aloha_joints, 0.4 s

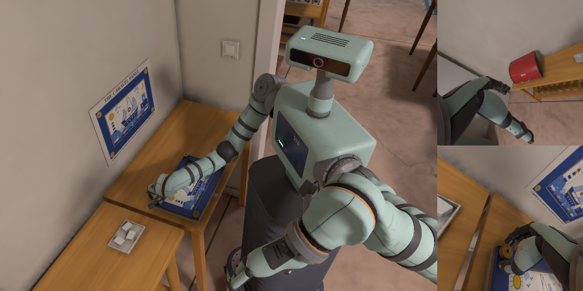R joints 32 3 -16 75 17 -123 128, 511 -202 44, 0 0 -100, 38 -93 0, 32, tips 7 17 104, 20 62 105, 4 62 105. L joints -13 114 55 95 140 -106 55, 377 415 575, 0 0 -100, -100 0 0, 81, tips 13 10 103, 18 -89 104, 3 -90 105. Torso joints 333. Base. Camera 511 601 1092, -23 -68 -70, -95 31 0
[-0.235, 1.992, 0.955, 1.665, 2.450, -1.843, 0.963, 1.00, 0.013, 0.010, 0.103, 0.018, -0.089, 0.104, 0.003, -0.090, 0.105, 0.550, 0.050, -0.278, 1.302, 0.299, -2.149, 2.239, 0.40, 0.007, 0.017, 0.104, 0.020, 0.062, 0.105, 0.004, 0.062, 0.105, 0.333, 0.000, 0.000, 0.000]

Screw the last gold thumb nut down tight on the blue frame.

[-0.234, 1.993, 0.956, 1.667, 2.450, -1.845, 0.967, 1.00, 0.013, 0.010, 0.103, 0.018, -0.089, 0.104, 0.003, -0.090, 0.105, 0.501, 0.162, -0.382, 1.422, 0.360, -2.017, 2.018, 0.43, 0.012, 0.016, 0.104, 0.018, 0.063, 0.105, 0.003, 0.063, 0.105, 0.333, 0.000, 0.000, 0.000]
